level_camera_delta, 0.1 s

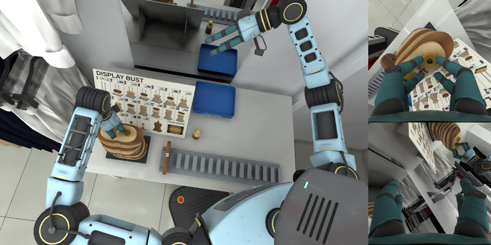R 156 531 467, -77 64 -4, -42 -56 -71, 112, tips 19 -66 131, 19 66 131, -19 66 131, -19 -66 131. L -192 737 239, 0 100 0, -65 0 76, 23, tips 19 19 131, 19 -19 131, -19 -19 131, -19 18 131. Base. Camera 1006, 9 94 34, 100 -9 0

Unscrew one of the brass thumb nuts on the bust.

R499500500t500500500i500500500m500500500r500500500 L499501501500493500494t500497499i500507499m500506498r500493498 B500500500
